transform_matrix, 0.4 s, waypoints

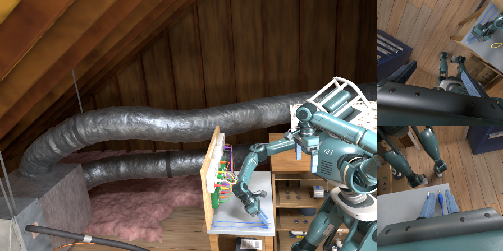R 428 36 54, -52 17 -84, 30 95 1, 25. L 331 250 448, 0 0 -100, 0 -100 0, 110. Base. Camera 886 1316 1038, -10 -94 -32, -98 14 -11
right matrix: -0.799 0.302 -0.520 0.428 0.247 0.953 0.174 0.036 0.548 0.011 -0.836 0.054; gripper: 0.025
left matrix: 1.000 0.000 0.000 0.331 0.000 -1.000 0.000 0.250 0.000 0.000 -1.000 0.448; gripper: 0.110
base: 0.000 0.000 0.000

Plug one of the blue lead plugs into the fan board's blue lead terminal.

right matrix: -0.767 0.345 -0.541 0.432 0.274 0.939 0.210 0.030 0.580 0.013 -0.814 0.014
left matrix: 1.000 0.000 0.000 0.331 0.000 -1.000 -0.001 0.250 0.000 0.001 -1.000 0.448
